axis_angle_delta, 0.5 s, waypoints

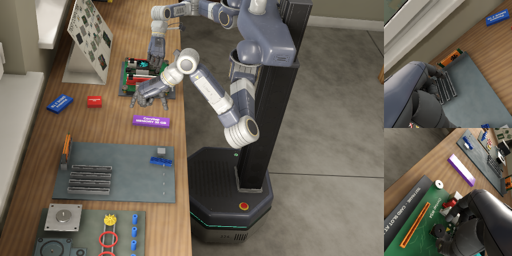R 400 -96 76, 10 0 -99, -5 100 0, 19, tips 15 23 124, 15 71 125, 7 43 74, -10 41 66, -21 39 59. L 431 396 251, 1 1 -100, -100 0 -1, 72, tips 15 13 123, 15 -106 123, 6 -43 74, -10 -40 66, -21 -39 59. Base. Camera 446 1673 1293, -10 -74 -66, -99 4 11

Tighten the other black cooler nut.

right position: 6.6 0.1 5.2; rotation: -0.06 0.46 0.89 7.0; gripper: 2.3; thumb: 0.0 -0.2 0.0; index: 0.0 0.2 0.0; middle: 0.0 0.0 0.0; ring: 0.0 -0.1 0.0; little: 0.0 0.0 0.0
left position: 0.0 0.0 0.0; gripper: 7.2; thumb: 0.0 0.0 0.0; index: 0.0 -0.1 0.0; middle: 0.0 0.0 0.0; ring: 0.0 0.0 0.0; little: 0.1 0.0 -0.1
base: 0.0 0.0 0.0
